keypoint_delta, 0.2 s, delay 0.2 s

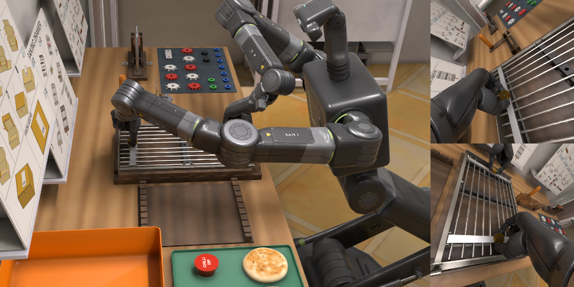R 105 920 1475, 0 100 1, -94 -1 35, 10, tips 15 29 124, 21 65 126, 6 45 63, -10 43 56, -22 42 51. L -194 920 1436, 0 100 0, 22 0 -98, 10, tips 15 -29 124, 15 -64 125, 7 -44 63, -10 -42 56, -22 -41 51. Base. Camera 1803, 3 54 84, 100 -5 0

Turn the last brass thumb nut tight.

R500500498505500498494500502t498495499i496505499m500500501r500499500l500500500 L500499499499501510503501491t503466485i507534484m500500500r500500500l501501501 B500500500
